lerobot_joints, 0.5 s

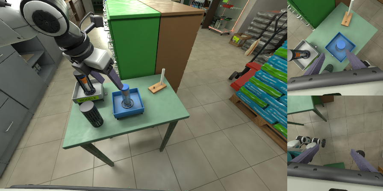R joints 45 116 -23 123 -60 100 -159, 251 -435 1111, 0 0 -100, 0 -100 0, 128. L joints 102 48 -84 117 89 -86 47, 464 151 1064, 32 -14 -94, -38 -92 0, 84. Torso joints 377. Base. Camera 149 3 1345, 67 3 -74, 4 -100 0
{"right_j1.pos": 45.4, "right_j2.pos": 116.4, "right_j3.pos": -22.7, "right_j4.pos": 123.1, "right_j5.pos": -60.2, "right_j6.pos": 100.1, "right_j7.pos": -159.5, "right_grip.pos": 100, "left_j1.pos": 102.2, "left_j2.pos": 48.2, "left_j3.pos": -83.7, "left_j4.pos": 117.3, "left_j5.pos": 89.4, "left_j6.pos": -85.7, "left_j7.pos": 47.5, "left_grip.pos": 66, "t1.pos": 377.1, "forward.pos": 0.0, "left.pos": 0.0, "turn_left.pos": 0.0}

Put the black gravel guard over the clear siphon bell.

{"right_j1.pos": 45.3, "right_j2.pos": 116.4, "right_j3.pos": -22.6, "right_j4.pos": 123.1, "right_j5.pos": -60.2, "right_j6.pos": 100.1, "right_j7.pos": -159.4, "right_grip.pos": 100, "left_j1.pos": 100.3, "left_j2.pos": 67.7, "left_j3.pos": -82.5, "left_j4.pos": 131.3, "left_j5.pos": 88.9, "left_j6.pos": -87.4, "left_j7.pos": 51.6, "left_grip.pos": 66, "t1.pos": 377.2, "forward.pos": 0.0, "left.pos": 0.0, "turn_left.pos": 0.0}
